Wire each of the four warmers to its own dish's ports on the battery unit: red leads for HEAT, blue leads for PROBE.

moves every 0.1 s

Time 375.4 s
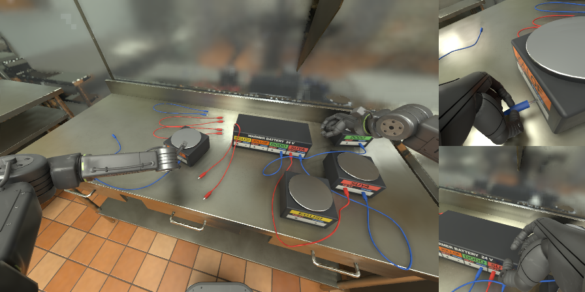C545 R592590354450584521535497594008t515524590i515554592m506536562r492534555l482533550e629554250 L457636353531591528586486450001t515472591i515453592m506462553r491464547l481465543e402570291 E500545

L502499503
hold
Li501506496
L501500501t502492497i502508496
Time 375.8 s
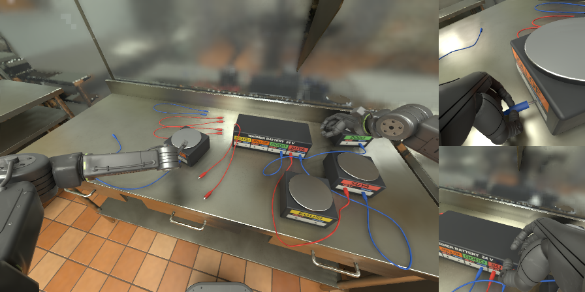C545 R592590354450584521535497594008t515524590i515554592m506536562r492534555l482533550e629554250 L457636354531591528586486450001t514471590i515453592m506463553r491464547l481465543e403570292 E500545

Lt502491496i502509495
Lt502490495i502510494
Lt503489495i501511493
L501499500t503488494i501512492
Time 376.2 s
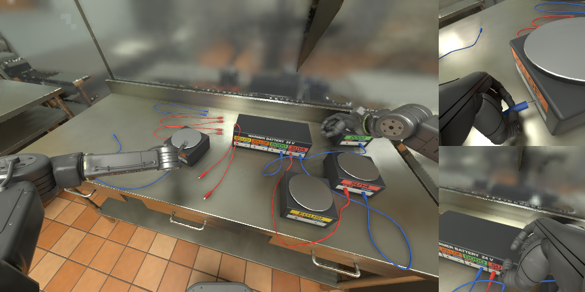C545 R592590354450584521535497594008t515524590i515554592m506536562r492534555l482533550e629554250 L457636354531591528586486450001t513471590i516453592m506463553r491464547l481465543e403570292 E500545

L498499497
L496500495
L496500495500498500500e499497500
L497501495500496500500t502492497i502509495e502495503
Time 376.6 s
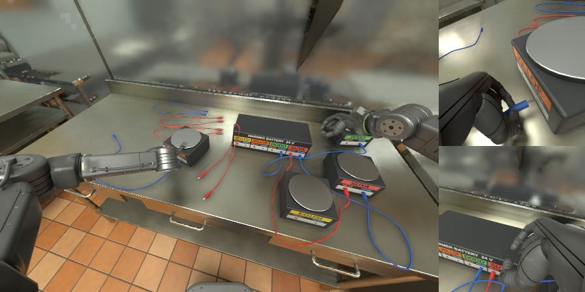C545 R592590354450584521535497594008t515524590i515554592m506536562r492534555l482533550e629554250 L456636353531591528586486451001t514471590i516454592m506463553r491464547l481465543e402570291 E500545

Lt501495498i501506497r500500499
hold
Li500506496
hold
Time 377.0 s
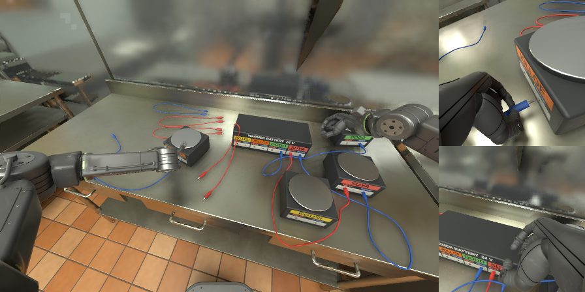C545 R592590354450584521535497594008t515524590i515554592m506536562r492534555l482533550e629554250 L456636352530591529587486453001t515471591i516454592m506463553r491464547l481465543e402568292 E500545

hold
L499499499
hold
L499499500500503500500
L500499501500506500500
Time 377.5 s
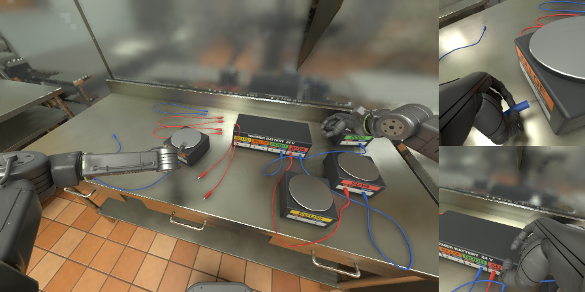C545 R592590354450584521535497594008t515524590i515554592m506536562r492534555l482533550e629554250 L456636352530591529587486453001t515472591i516454592m506463553r491464547l481465543e402568292 E500545

L500499502500506500500
L501499502
L501499503
L502500503
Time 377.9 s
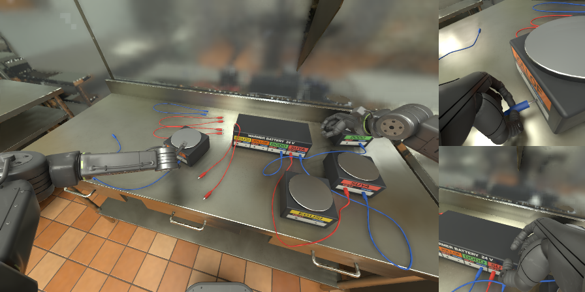C545 R592590354450584521535497594008t515524590i515554592m506536562r492534555l482533550e629554250 L456636353532591527585486448001t515472591i516454592m506463553r491464547l481465543e402568292 E500545

L502500503
Lt502494497
L501499501t503492497i501508495
Lt503491496
